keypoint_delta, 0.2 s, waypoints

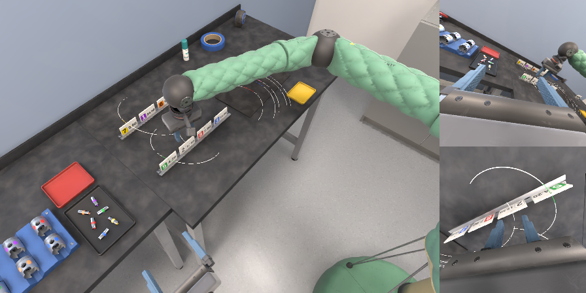R -122 747 568, -5 100 7, -81 0 -58, 38. L -120 666 163, -63 7 77, 72 -29 62, 110. Camera 826, -1 82 57, 100 1 0

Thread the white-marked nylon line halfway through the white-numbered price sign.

R521500479476496522484496513 L500500500500500500500500499
